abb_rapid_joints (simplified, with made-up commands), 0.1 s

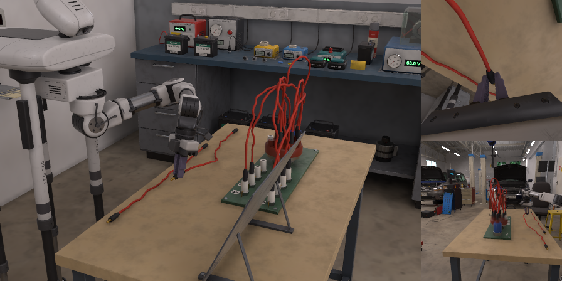R joints -62 99 79 121 66 87 -121, 623 -46 884, -9 -21 -97, 87 -50 2, 14. Torso joints 519. Base. Camera 1331 -1377 1566, -38 86 -35, 91 41 0
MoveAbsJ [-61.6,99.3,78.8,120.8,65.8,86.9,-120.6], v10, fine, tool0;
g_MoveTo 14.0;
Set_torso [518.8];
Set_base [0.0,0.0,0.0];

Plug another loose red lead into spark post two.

MoveAbsJ [-60.1,101.7,79.1,119.1,69.2,90.1,-112.7], v150, fine, tool0;
g_MoveTo 0.4;
